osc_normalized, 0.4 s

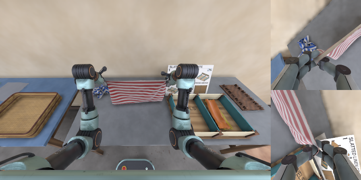R 603 -226 294, 60 1 -80, 77 -29 57, 0, tips 0 -4 145, 12 3 148, -12 3 146. L 601 222 295, 60 -2 -80, -57 -71 -41, 0, tips 0 5 145, 12 0 146, -12 -1 146. Base. Head 0 48. Camera 131 0 727, 67 0 -74, 0 -100 0

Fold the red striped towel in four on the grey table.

[-0.272, -0.001, -0.242, -0.024, 0.086, 0.047, 1.00, 0.000, 0.000, 0.000, 0.000, 0.000, 0.000, 0.000, 0.000, 0.000, -0.269, -0.001, -0.247, 0.053, 0.086, -0.086, 0.99, 0.000, 0.000, 0.000, 0.000, 0.000, 0.000, 0.000, 0.000, 0.000, 0.000, 0.000, 0.000, 0.000, 0.000]
